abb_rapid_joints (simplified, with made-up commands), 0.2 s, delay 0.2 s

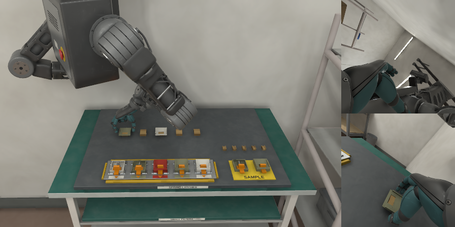R joints 35 8 -95 88 71 -65 -73, 150 116 45, 0 -1 -100, -87 49 0, 67, tips 15 6 125, 24 88 125, 6 88 125, -10 40 66. L joints -54 13 -7 138 155 -81 13, 146 147 518, -40 -20 90, -79 57 -22, 96, tips 15 12 123, 21 -106 124, 4 -106 125, -13 -107 122. Torso joints 566. Base. Camera -231 -990 873, 42 73 -54, 87 -50 0
T_ROB_R: MoveAbsJ [34.6,7.6,-94.8,88.0,70.6,-65.3,-73.5], v10, fine, tool0;
T_ROB_R: g_MoveTo 66.8;
T_ROB_R: Set_thumb [15.1,6.0,124.6];
T_ROB_R: Set_index [23.6,87.8,125.4];
T_ROB_R: Set_middle [6.2,87.7,125.1];
T_ROB_R: Set_ring [-10.0,40.4,66.1];
T_ROB_L: MoveAbsJ [-54.5,12.6,-6.7,138.2,154.5,-80.6,12.6], v10, fine, tool0;
T_ROB_L: g_MoveTo 96.0;
T_ROB_L: Set_thumb [15.1,12.0,123.1];
T_ROB_L: Set_index [21.1,-105.7,124.2];
T_ROB_L: Set_middle [4.0,-106.2,125.3];
T_ROB_L: Set_ring [-12.5,-106.9,121.5];
Set_torso [565.8];
Set_base [0.0,0.0,0.0];

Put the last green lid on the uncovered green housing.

T_ROB_R: MoveAbsJ [34.3,7.5,-94.9,87.3,70.6,-64.9,-74.1], v20, fine, tool0;
T_ROB_R: g_MoveTo 67.1;
T_ROB_R: Set_thumb [15.1,6.2,124.6];
T_ROB_R: Set_index [23.6,88.4,125.4];
T_ROB_R: Set_middle [6.1,88.3,125.1];
T_ROB_R: Set_ring [-10.0,40.4,66.2];
T_ROB_L: Set_thumb [15.0,11.9,123.1];
Set_base [0.1,-0.1,0.0];
